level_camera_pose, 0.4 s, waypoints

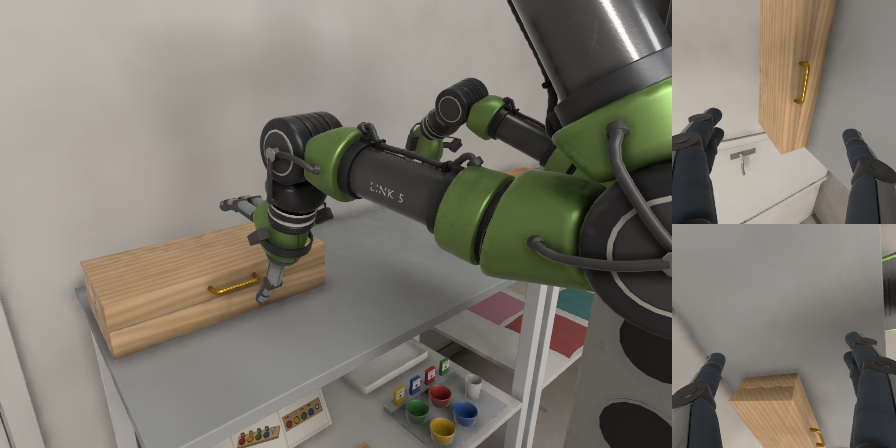R 170 243 928, -16 97 20, 38 25 -89, 126, tips 0 -75 145, 12 74 147, -12 74 147. L -137 244 599, -55 50 68, 31 87 -39, 126, tips 0 75 145, 12 -74 146, -12 -74 146. Base. Camera 1290, 0 32 95, 100 1 0
R543561482484597520538525411126t500500500i500500500m500500500 L466561400445550568531587461126t500500500i500500500m500500500 B500500500

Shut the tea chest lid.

done
